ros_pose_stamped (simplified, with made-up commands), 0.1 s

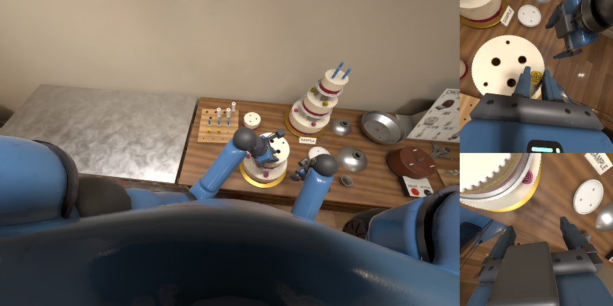R 356 -302 166, 24 -8 -97, 65 -73 22, 94. L 373 -150 263, 15 -61 -78, -97 -24 0, 25. Base. Camera 91 7 854, 42 5 -90, 11 -99 0
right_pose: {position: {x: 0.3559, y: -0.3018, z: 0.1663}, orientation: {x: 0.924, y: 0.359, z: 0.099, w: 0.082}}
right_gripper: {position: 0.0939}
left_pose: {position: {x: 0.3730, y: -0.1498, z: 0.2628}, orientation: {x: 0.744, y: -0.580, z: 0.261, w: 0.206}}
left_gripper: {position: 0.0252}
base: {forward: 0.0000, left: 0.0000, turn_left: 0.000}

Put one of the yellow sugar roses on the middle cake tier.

right_pose: {position: {x: 0.3560, y: -0.3018, z: 0.1663}, orientation: {x: 0.924, y: 0.359, z: 0.099, w: 0.082}}
left_pose: {position: {x: 0.3728, y: -0.1495, z: 0.2602}, orientation: {x: 0.744, y: -0.580, z: 0.261, w: 0.206}}
left_gripper: {position: 0.0205}
base: {forward: -0.0001, left: -0.0002, turn_left: 0.000}
